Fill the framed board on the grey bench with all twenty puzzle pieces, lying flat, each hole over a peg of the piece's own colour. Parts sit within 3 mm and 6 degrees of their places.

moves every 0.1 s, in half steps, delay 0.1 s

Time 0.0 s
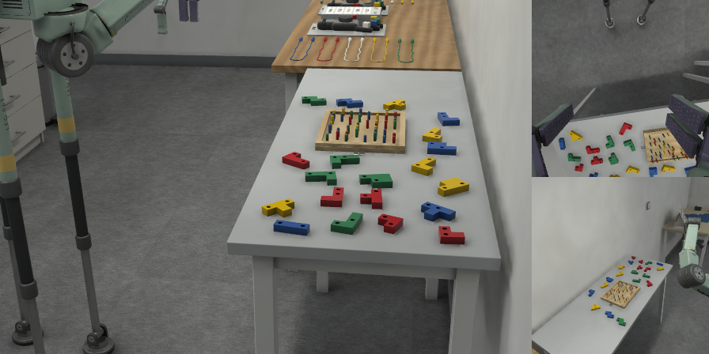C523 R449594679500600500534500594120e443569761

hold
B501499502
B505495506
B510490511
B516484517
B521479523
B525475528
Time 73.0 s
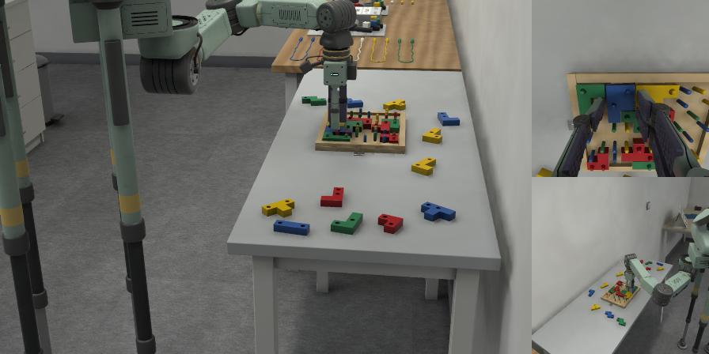C523 R538656700501600500518499598046e472604762

hold
R500480500
R498462498
R494470487500496500500
R491488471500492500511
R482500444500488500500
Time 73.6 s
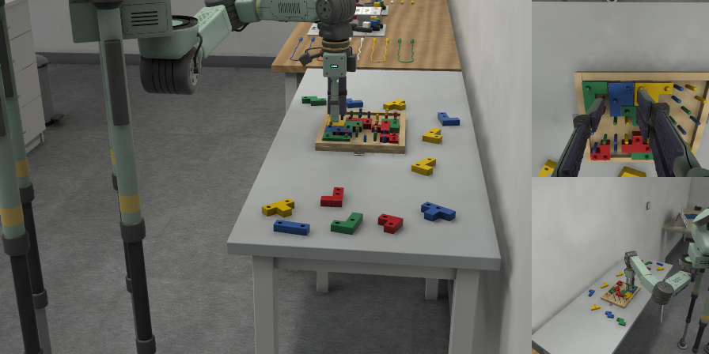C523 R538651700501600500517499598046e473601761

R472502418500484500500
R464504399500478502500
R462504387498476502500
R459504381498474500500
R460504383498474500500
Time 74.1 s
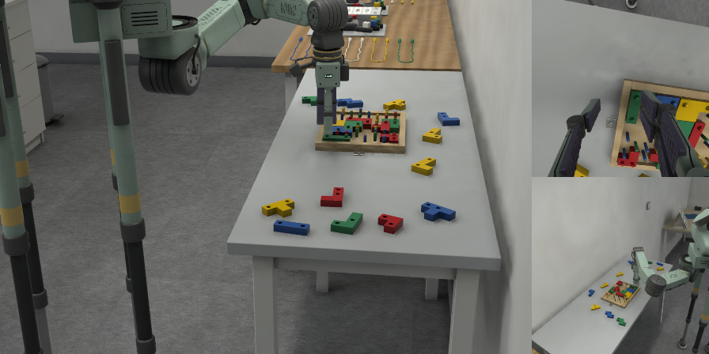C523 R530651677500600501500499600057e485596755

R458504383498474500500
R459504381498474500500
R459502381498474500500e590486408
R459502381498476500500e589498402
R462504383498476500500e579492391
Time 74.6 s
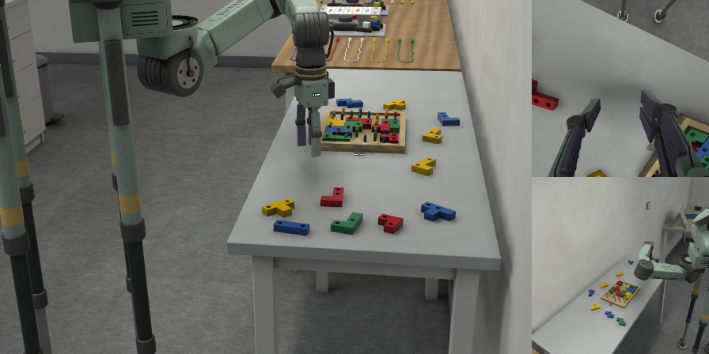C523 R519652646501600501476499597057e507587735

R459504379498474500500e577506379
R460504383498474500500e566512375
R460504383498474500500e550496374
R464502395498476500500e537502384
R467502404498480500500e533522395
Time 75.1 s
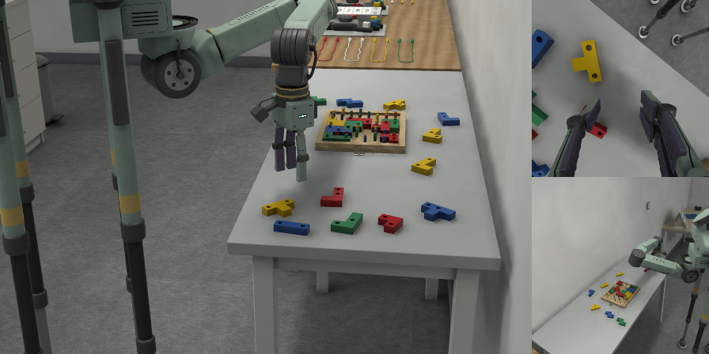C523 R509653615500600501455499589057e526586703

R478502433498486500500e520518428
R487502460498490500500
R495500481
hold
hold
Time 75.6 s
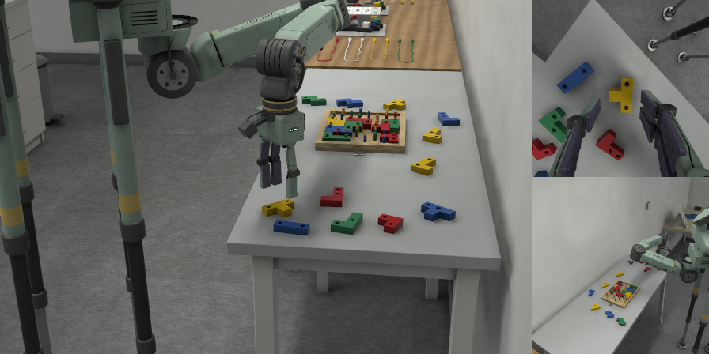C523 R503653599500600500444500583057e530589685

hold
R498516500
R498534502500502500500
R500540502
R500534500
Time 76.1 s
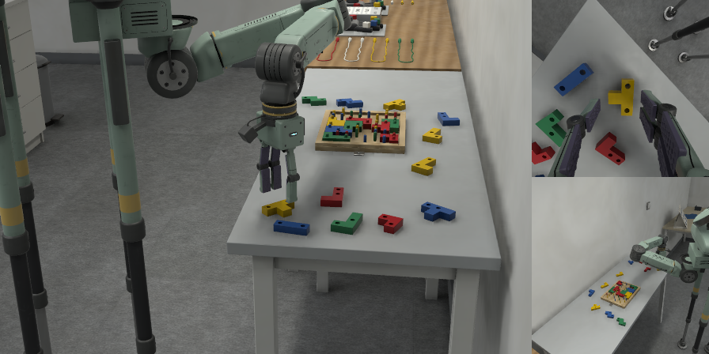C523 R503657599500600500445500583057e531590685

R498524500
R498512500
hold
hold
R502500500500500500479
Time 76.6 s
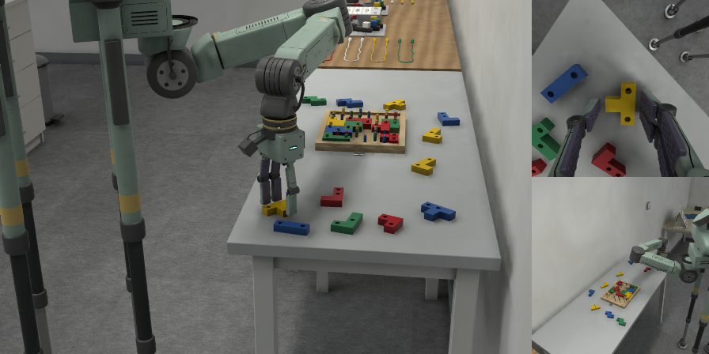C523 R503662599500600500445500584057e531593684

hold
hold
hold
hold
hold
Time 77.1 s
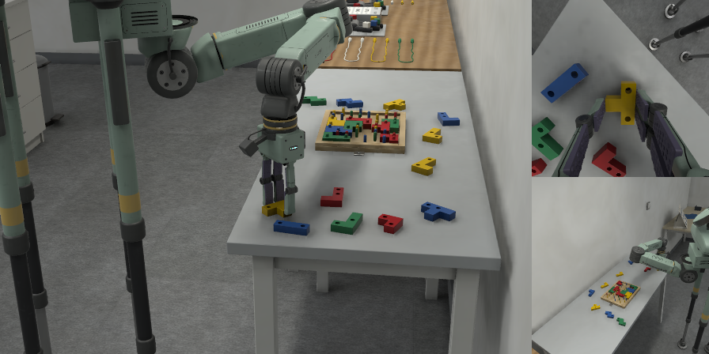C523 R503662599500600500445500584042e531593684

R498496500
R498480500
R500466500
R502472500
hold
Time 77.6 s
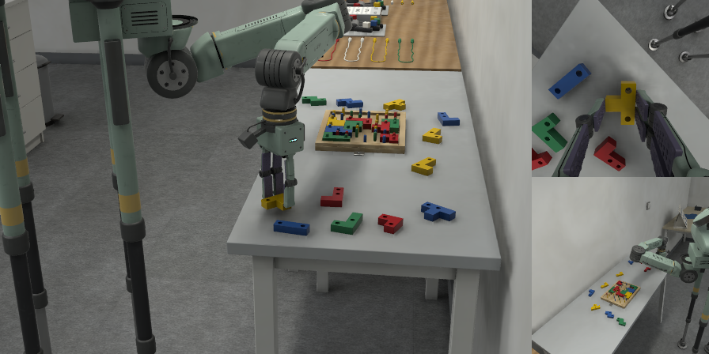C523 R503657599500600500445500584042e531591685

R500500500
hold
R500500502
R506494511500494500500
R513488526500482500500
R525486553500466500500
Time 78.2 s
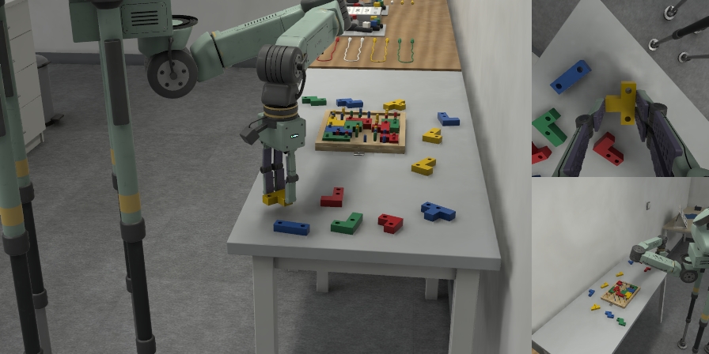C523 R504656600500600500443500582042e530590686

R539488574500452500500
R550492591500440500500
R554494602500430500500
R555494608502428500500
R555494606502430500500
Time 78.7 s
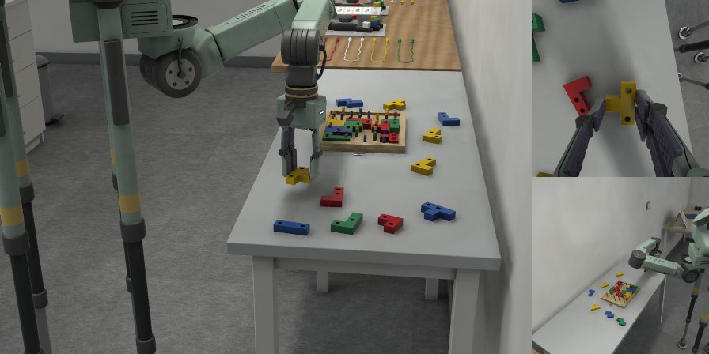C523 R514654620500600499413501549042e523587710

R557492606502430500500
R557490608502428500500e441526595
R557488608500428500500e441534585
R557490608500428500500
R557488606502430500500
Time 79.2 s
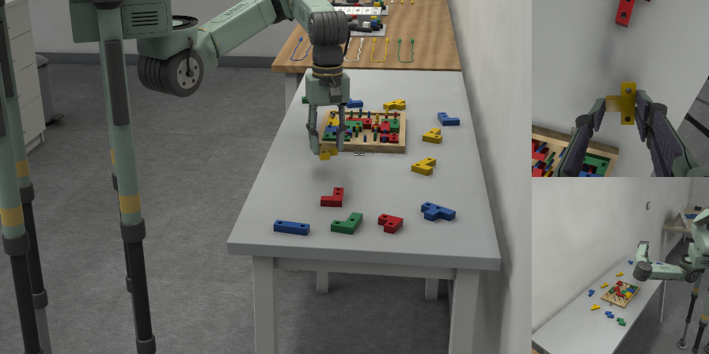C523 R529652648500600499401500485042e507590736

R555490606502430500500
R557494606502430500500
R557498606502428500500
R557500606502428500500
R554502602502432500500
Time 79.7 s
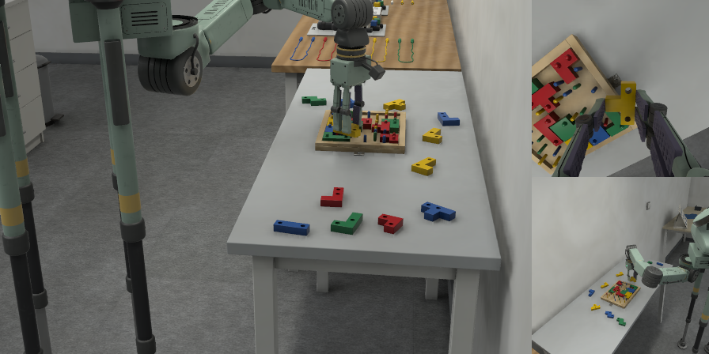C523 R545649679500600500436499423042e490588749

R551506599502436500500
R543510584500444500500
R533510561500458498500
R521508537502476498500
R511504516502490500500
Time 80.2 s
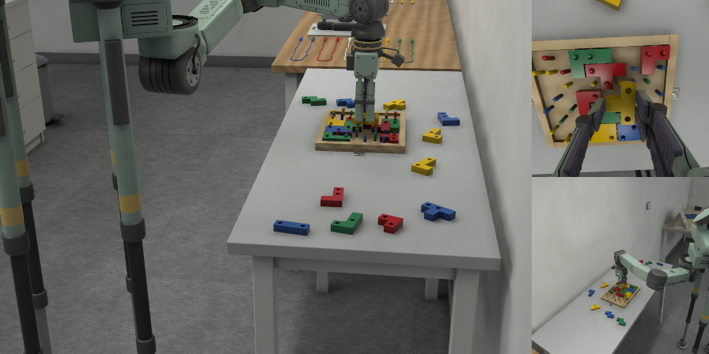C523 R556651701500600499480499402042e483588753

hold
R500500498500500500500
hold
hold
R498504498500500498500
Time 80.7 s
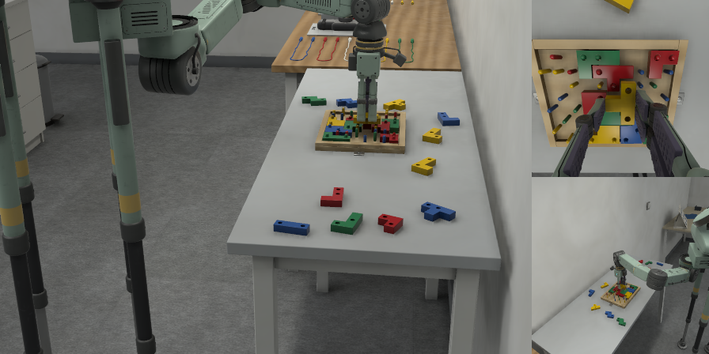C523 R557652702500600500483500401042e482588753

R498510498
R498512500
R500510500
R500510500
R500510500
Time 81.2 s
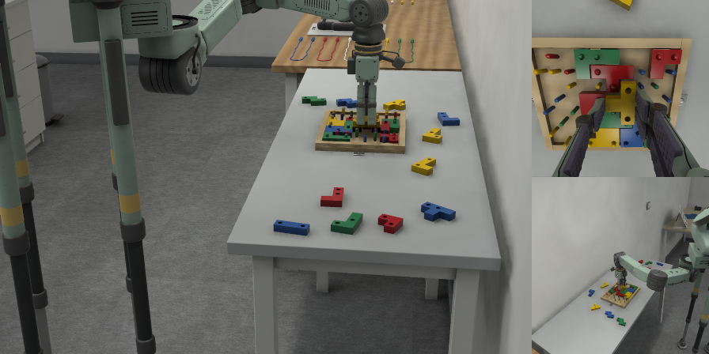C523 R557654702501600500483500401042e482588754

R500508500
R500504500500500498510
R500502498500500500504
hold
R500500500500500500500
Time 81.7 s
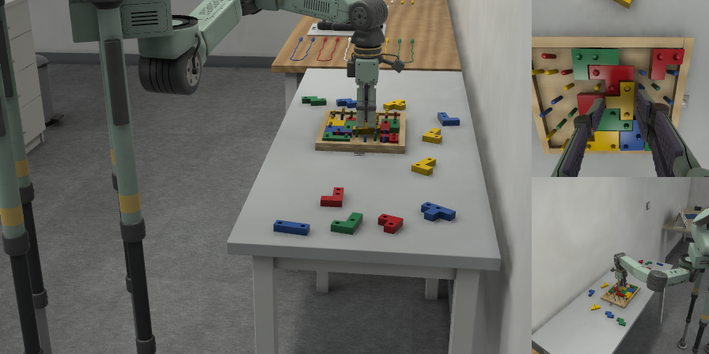C523 R557656702501600500483500401046e482589754

hold
hold
hold
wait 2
R500480500
R502462498
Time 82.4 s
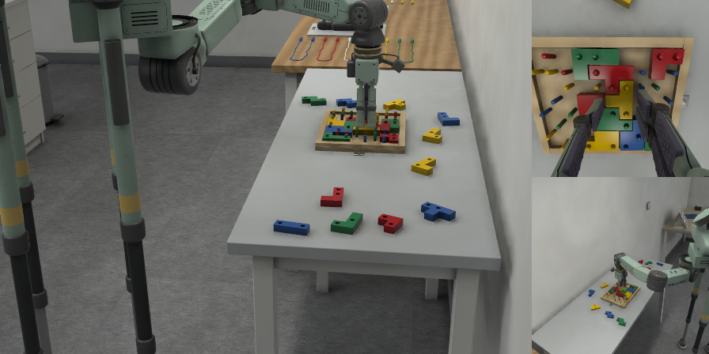C523 R556655702501600500483500401046e482589754

R504468485500502500500
R505488469500506500511
R510502437500510500500
R515504410500514500500
R519504387500518500500
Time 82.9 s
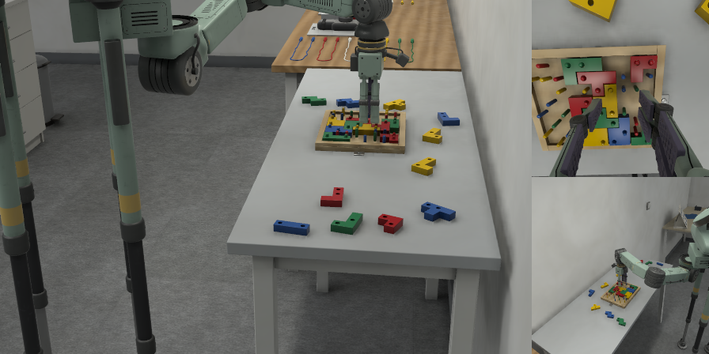C523 R558650693501600500478500402056e486587751

R521504375500520500500
R521504373500520500500
R523502370500520500500
R523502370498520500500
R522504368498522500500
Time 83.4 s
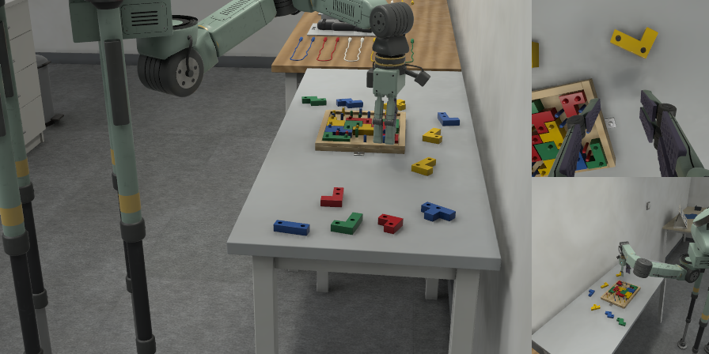C523 R564651660500600500461500408057e507586734

R523504370500522500500
R522504368500520498500
R523504370500520498500
R523502370500520498500
R523502374500520500500
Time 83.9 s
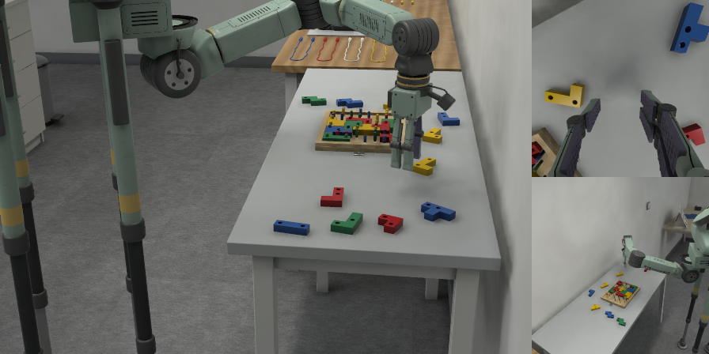C523 R569652628500600500445500416057e525589707

R523504372498520500500
R520504381498520498500
R519504399500516498500
R514502429500512498500
R509502456
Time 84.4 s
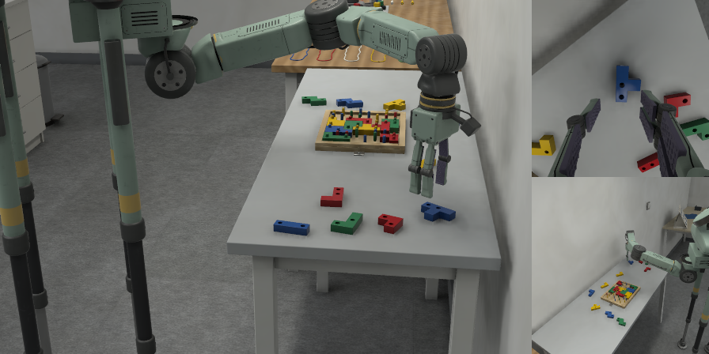C523 R574653596499600501432500427057e532593676

R507500481498504498500
hold
hold
R500500502
R500502502
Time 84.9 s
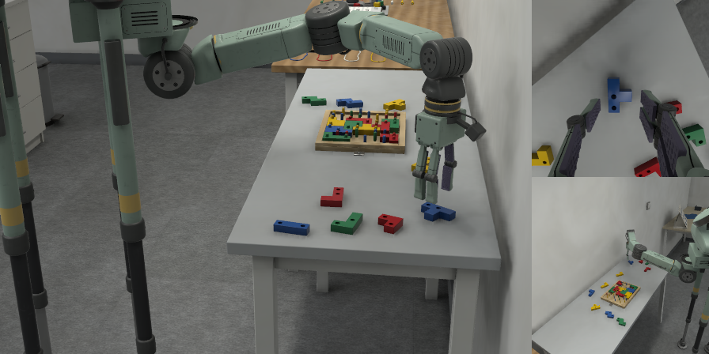C523 R576653590500600500429500430057e532595669

R500518502500498498500
R500536502
R500542500
R500534500
R500520500
